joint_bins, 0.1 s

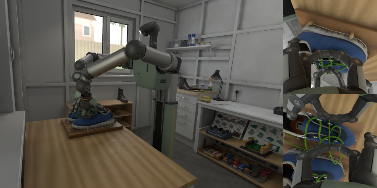R joints 97 28 -108 91 -57 21 139, 547 -40 901, -10 38 -92, 95 30 2, 0, tips 0 -9 130, 23 92 138, 0 6 133, -23 96 135. L joints 104 16 -127 80 -45 46 -14, 526 31 887, -36 -35 -87, 92 0 -38, 0, tips 0 8 130, 23 -85 142, 0 -5 131, -23 -80 144. Torso joints 713. Base. Camera 876 1026 1216, -58 -80 -17, -82 58 5

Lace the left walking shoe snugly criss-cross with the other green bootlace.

128 128 128 128 128 128 128 0 128 128 128 128 128 128 128 128 128 128 129 128 132 133 125 136 130 122 119 0 128 128 128 128 130 129 128 128 128 128 128 128 128 128 128 128
